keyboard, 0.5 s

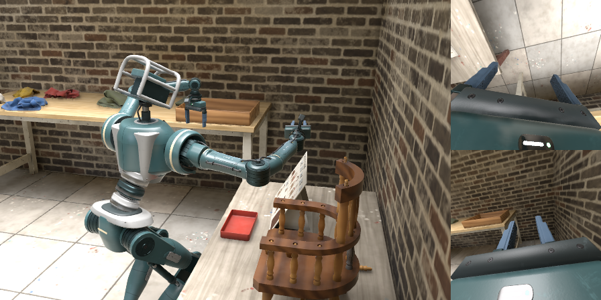R 337 512 1897, 20 -14 97, 97 -6 -21, 40. L -157 595 2218, 0 100 0, -77 0 64, 110. Base. Camera 965, 0 32 95, 100 0 0

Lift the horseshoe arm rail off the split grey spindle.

B -24 31 -16.2
